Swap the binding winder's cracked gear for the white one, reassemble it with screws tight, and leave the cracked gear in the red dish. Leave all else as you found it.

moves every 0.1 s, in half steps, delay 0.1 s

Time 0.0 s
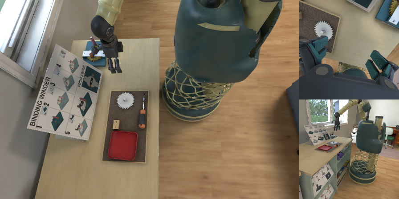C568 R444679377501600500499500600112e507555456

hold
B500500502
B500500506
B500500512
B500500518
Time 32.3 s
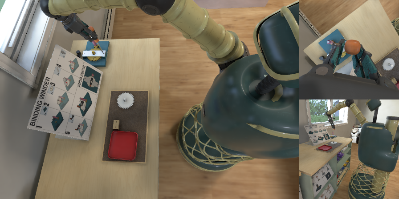C568 R406672417528594520558501418033e496579364

R501510501
R501508499
R500510497500496500500
R502510496499474499500
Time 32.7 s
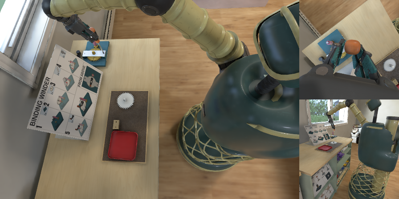C568 R406675417528594521558501418033e495579363

R506510495499446499500
R512510495497418500500e550458513
R514512495497398500500e567446531
R516512496497390497500e576442553
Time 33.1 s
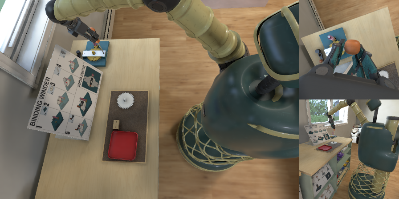C568 R407675416518594530584502446033e502574363

R514512495497388494500e576446579
R514510498497386494500e576454606
R514510503496388496500e575466632
R512510508497396494500e568482650
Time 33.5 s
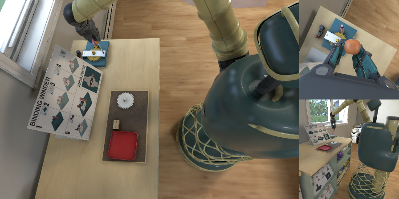C568 R410675416489593535596501527033e519562377

R511512509499406496500e557500659
R508510506499430496500
R504510502499466496500
R501510501
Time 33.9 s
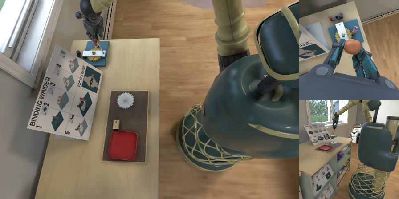C568 R412675417470593520558501582033e533559405

hold
hold
R503510506499468496500
R502510509500436494500
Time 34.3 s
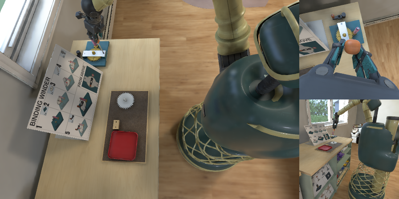C568 R412675417469593519554501584033e534560408

R505510514499424496500e532558661
R501510513499424496500e527576662
R500510511500424497500
R498512510500420497500
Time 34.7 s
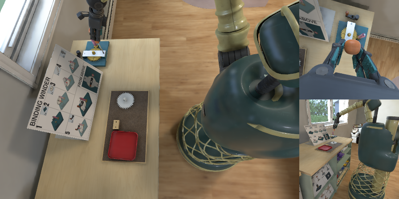C568 R413675419465594502505500600033e541570438

R497512514499416499500
R494512514499414499500
R491512511499410499500e472608588
R490512509501408499500e459596562
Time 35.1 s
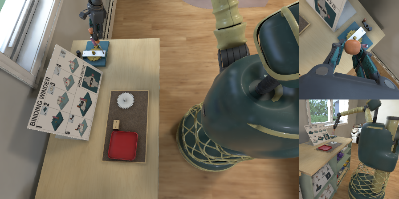C568 R412675421471594481446500584033e542591464

R490512507501406499500e448576535
R487512504503408500500e443558512
R492512500503438500500
hold
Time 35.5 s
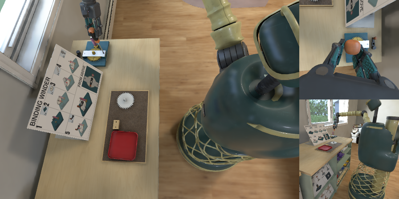C568 R410675423490594466404501529033e532608473

R499512499501496501500
hold
hold
R494508500503464500500
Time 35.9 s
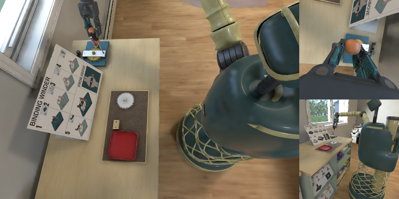C568 R410675423494593465402501519032e530610473

R490506498504430502500
R486506497503420500500
R490506495503418503500
R492506494501418504500
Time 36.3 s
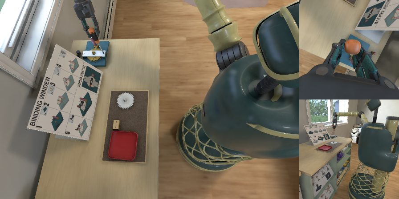C568 R408675423509593466403502478033e520612469

R492502494501424501500e452514474
R495490494501452501500
R499478496500486503500
R506476500498524504500
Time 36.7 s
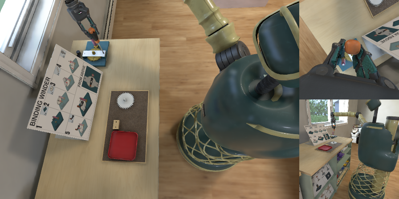C568 R406674422525594475426502433032e510614463

R507486502499556501500
R508496506500582500500
R510498505500598500500
R511496500500602500500e574480533
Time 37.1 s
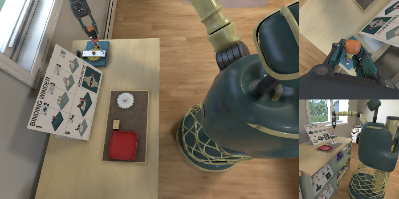C568 R407672423512594468406500465032e518612467

R511496498499598501500
R510498499499596501500
R510496496500594500500
R510496493501592499500
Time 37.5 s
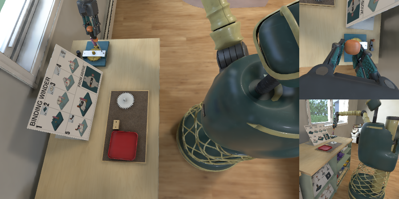C568 R409672423486594468408500539032e533605472

R507496490500592500500e537420449
R505498490500592500500e526410427
R503498492500588500500e511402406
R500496489501582499500e499402387
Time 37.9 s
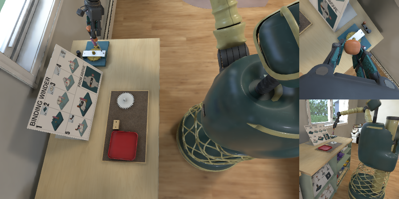C568 R411671422469594484456501590032e542588461

R500496489501580499500e487408371
R498498489500580500500e479418359
R498498489500580500500e469432352
R495498488501580499500e461446348
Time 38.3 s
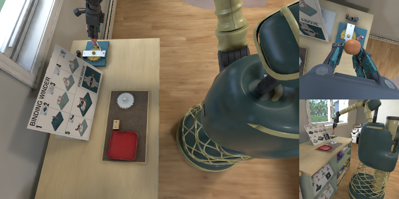C568 R411671420466594505516501599032e540568434

R492498488500580500500
R491500490500584500500
R489500491501592499500
R485498492501602499500e425514357
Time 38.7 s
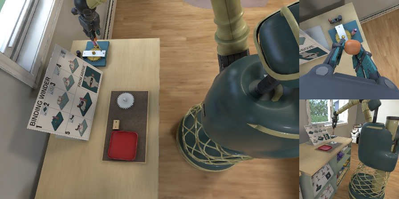C568 R409671418476594524571501570032e530560401

R485498495500608500500e420532378
R484500501500610500500e418546399
R483500502500610500500e414556424
R483500502501610499500e416560450
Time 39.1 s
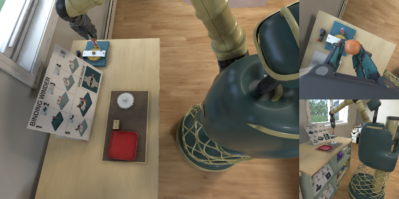C568 R406671417501594534600500496032e513566374

R486502505501598499500e429556473
R490502507500580500500e445544491
R495500507500558500500e465530500
R498498504500536500500
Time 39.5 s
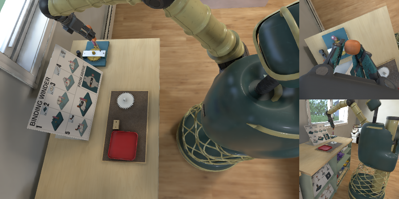C568 R403671418524594524571500430032e497577367

R500500503500518500500
R500498503500506500500
R501498501
hold
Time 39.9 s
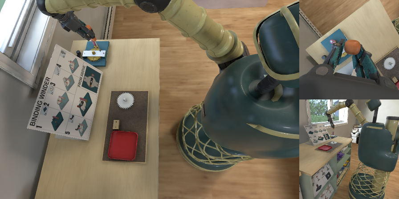C568 R402671419528594520557500418032e494580367

hold
R507502496
R520506489503500500500
R522508491
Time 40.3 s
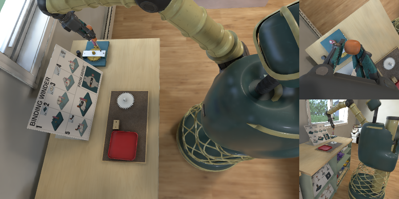C568 R404672418528594520558500418032e495579367

R513506496
R504508502
R501510501
R501510499
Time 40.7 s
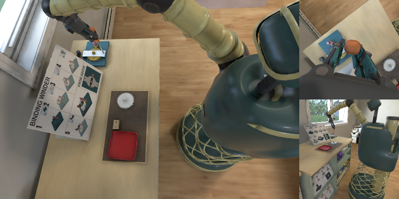C568 R406674418528594521558501418032e496578365

R500510497
R500510497499484499500
R503508494499460499500
R507508493499432501500e542464507
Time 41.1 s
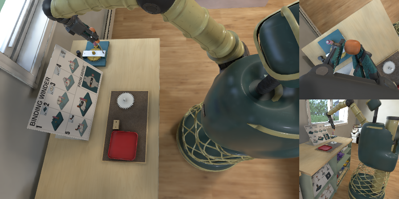C568 R406675417527593523562501421032e496578364

R513508493497406500500e563450524
R514508495497394497500e573444544
R514510495497390497500e577446565
R514510498496390496500e578450591
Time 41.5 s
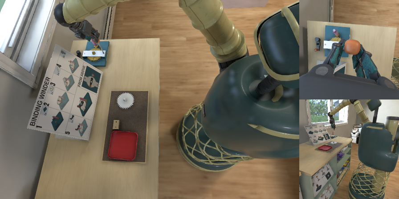C568 R408675416503593536599502485033e509568367

R515510502497390494500e577460619
R514510506497394494500e572474640
R512510508497402494500e563492654
R511510509497410494500e556510664
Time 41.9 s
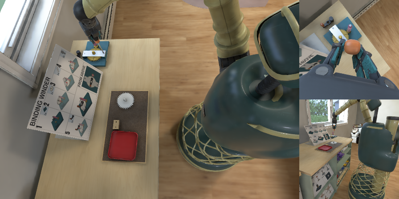C568 R411675416477593528579501562032e526559389

R508508512499416496500e549528665
R507508513499420496500e540544664
R505508514499424496500e533560663
R502508514499424496500
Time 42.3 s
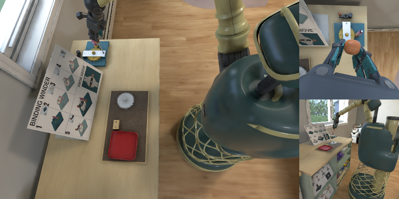C568 R413675418465593510527500596032e538563422

R501508513500424497500
R498508513500422497500
R495508513499416499500
R494508514499412499500e488616611
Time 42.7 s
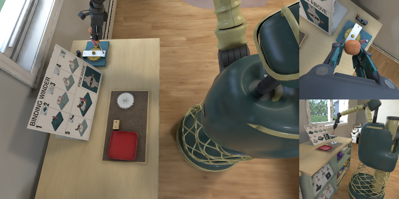C568 R413675420467594489469500595032e543580453

R491508511500410500500e475610588
R490508509500408500500
R488508505501406499500
R487506504503406500500
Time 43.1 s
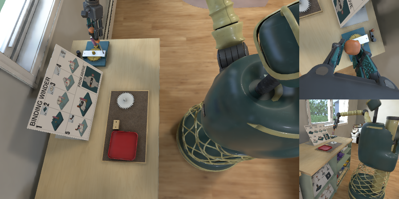C568 R411675423482594470416501554032e538603472

R487506501501404501500
R486506499501402501500
R485506492501400501500e423528470
R485506489503398503500e422522463
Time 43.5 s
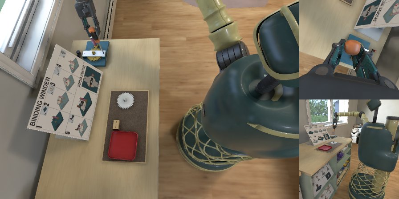C568 R408675424507593465401502483032e524612471

R488504490503400503500e431516460
R493492493503436503500
R499478496
R506476500498520504500
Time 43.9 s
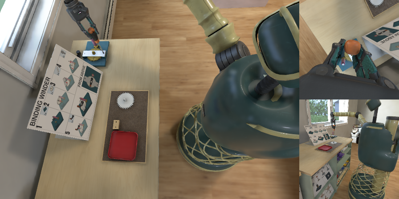C568 R406674422525593475426502433032e509615463

R510486502499554501500
R511496503500580500500
R511498503499596501500
R511496500499600501500e574482535
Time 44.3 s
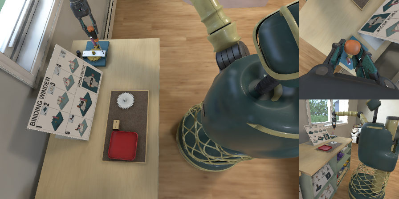C568 R408672423510594467404501472032e517612467

R510496499500600500500e570476525
R508498500500596500500
R509498498499594501500
R509496495500592500500
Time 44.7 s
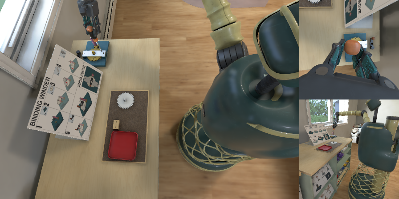C568 R409672423485594469411501545032e533606472

R506496492500592500500
R505496490500592500500e528408430
R505496490500590500500e515402407
R502498490500586500500e502400387
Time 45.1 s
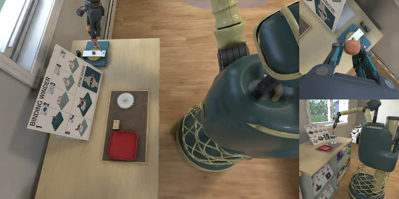C568 R411671421468594486462501592032e542590463

R499498487501582499500e488404369
R498498489501580499500e477414358
R496498490500580500500e469428352
R495498491500580500500e461442348
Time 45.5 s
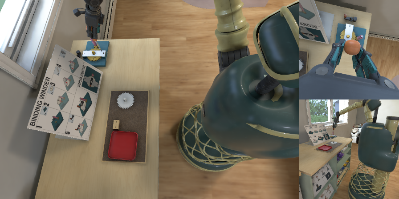C568 R410671419466594507524501597032e540569435

R493498490500582500500e451460347
R491498490500584500500e447476351
R489498491501592499500e437494352
R487498495501602499500e425512357
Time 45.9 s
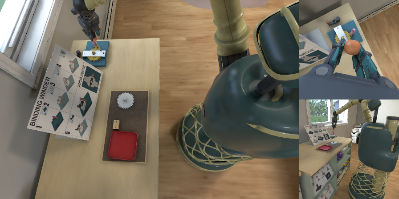C568 R409671418477594526577501564032e530560403

R485500495500608500500e419530371
R485500498500610500500e414544395
R484500501500610500500e414554422
R484500504500610500500e417558449
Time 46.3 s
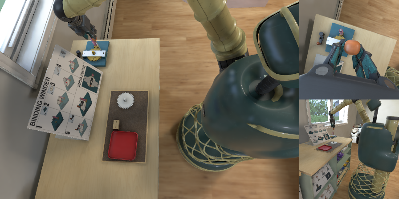C568 R405671417504594534599501486032e513565375

R488502505500598500500e428556472
R491502508500580500500e444546489
R495500507500558500500e462532500
R498498504500536500500e477518505
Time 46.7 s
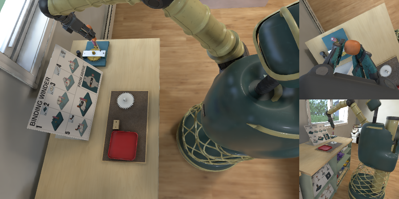C568 R403671418525594524567501426032e498577368

R499498501500518500500
R501500501
R501500501500502500500
R501498501
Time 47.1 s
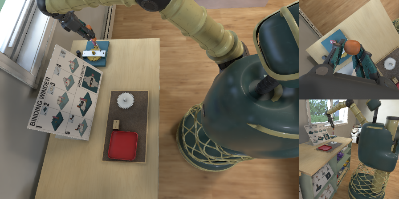C568 R403671419528594520558501418032e495579368

hold
hold
R512502492
R523506487
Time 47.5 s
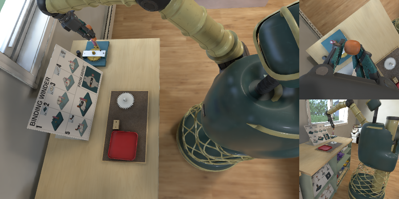C568 R403671419528594520557501418032e495579368

R519506491
R509508498
R501512501
R501510501
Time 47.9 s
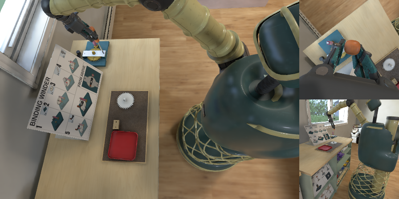C568 R406673417528594520557501418032e497578366

R501508499
R500510497500494500500
R502510496500474500500
R505508493500448500500
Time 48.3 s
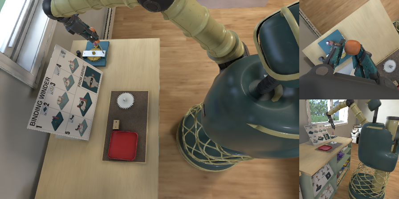C568 R406675417527594522561501421032e496578366

R509508492499420499500e549460515
R513508493497400497500e565448535
R516508496496392498500e576444555
R516508496496390496500e578448578
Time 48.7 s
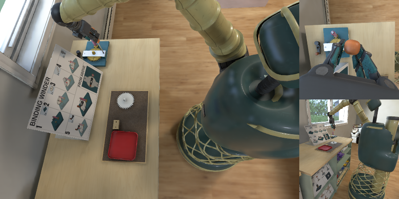C568 R408675416511593535593502463032e507570367

R516508499497390494500e577456604
R514508503497392494500e574468630
R514508506497398494500e566486646
R511508509497406494500e559502652
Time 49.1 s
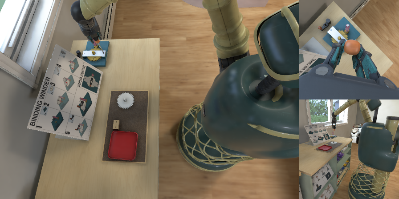C568 R411675416480593530585502552032e524560386

R509508510499414496500e550518658
R507508513499420496500e543534662
R507508513499422496500e536552660
R504508513499424496500e531568657
